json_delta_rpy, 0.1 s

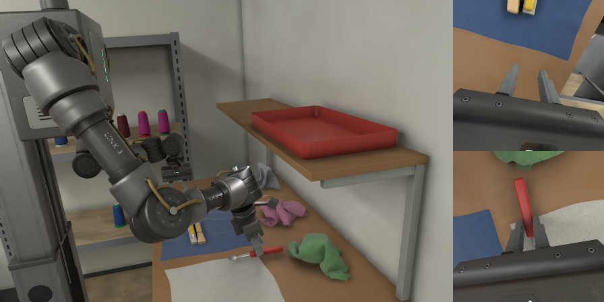R 497 -180 36, 26 -1 -97, -1 -100 0, 17. L 310 206 67, 0 0 -100, -100 2 0, 35. Base. Camera 258 -959 592, 20 93 -30, 97 -23 -7

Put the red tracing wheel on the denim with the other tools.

{"right": {"position": {"x": 0.2, "y": 1.2, "z": 0.6}, "grip": 0.11}}
